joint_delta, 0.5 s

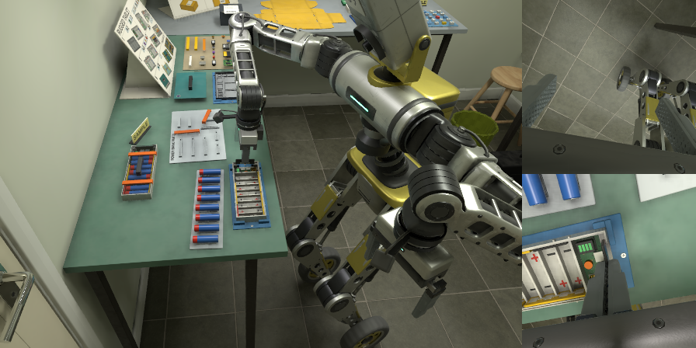R joints 98 56 -111 132 -100 77 -86, 331 -195 868, 6 -2 -100, -30 -95 0, 2. L joints 110 89 -80 117 -75 116 -144, 300 400 1059, 0 0 -100, 6 -100 0, 110. Torso joints 373. Base. Camera 658 625 1623, -31 -66 -68, -92 40 2

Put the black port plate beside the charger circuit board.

R491498503474533495469498 L500499500500500500500500 B500500500
